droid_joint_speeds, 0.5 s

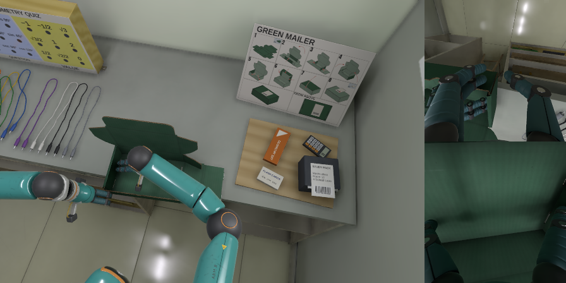R joints 83 23 -62 81 65 -84 -25, 516 49 850, 15 14 -98, -11 99 12, 126, tips 0 -101 127, 12 101 131, -12 100 130. L joints 68 69 -55 133 76 -79 -7, 377 157 900, 15 -19 -97, -7 98 -20, 30, tips 0 24 146, 12 -23 147, -12 -23 147. Torso joints 459. Base. Camera 229 -231 1855, 41 7 -91, 23 -97 3

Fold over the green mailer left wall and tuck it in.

[0.00, 0.00, 0.00, -0.01, 0.00, 0.00, 0.00, 0.00, 0.000, 0.002, -0.002, 0.000, 0.000, 0.000, 0.000, 0.000, 0.000, 0.03, -0.04, -0.01, -0.10, 0.00, -0.01, -0.07, 0.76, 0.000, 0.000, 0.000, 0.000, 0.000, 0.000, 0.000, 0.000, 0.000, 0.000, 0.000, 0.000, 0.000]
